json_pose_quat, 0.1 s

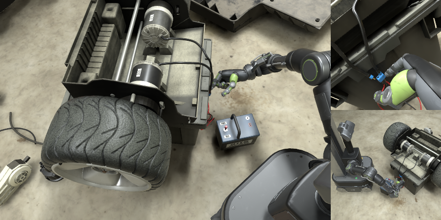R 524 -149 233, -23 94 -24, 97 20 -15, 26, tips 16 22 113, 17 79 113, 7 50 70, -12 46 63, -26 44 58. Camera 172 295 1119, 42 -23 -88, -63 -77 -10
{"arm": {"position": [0.524, -0.149, 0.233], "rotation": [0.512, -0.531, -0.583, -0.341], "gripper": 0.026, "thumb": [0.016, 0.022, 0.113], "index": [0.017, 0.079, 0.113], "middle": [0.007, 0.050, 0.070], "ring": [-0.012, 0.046, 0.063], "little": [-0.026, 0.044, 0.058]}}

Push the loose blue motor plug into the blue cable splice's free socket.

{"arm": {"position": [0.524, -0.151, 0.235], "rotation": [0.492, -0.581, -0.535, -0.365], "middle": [0.007, 0.050, 0.071]}}
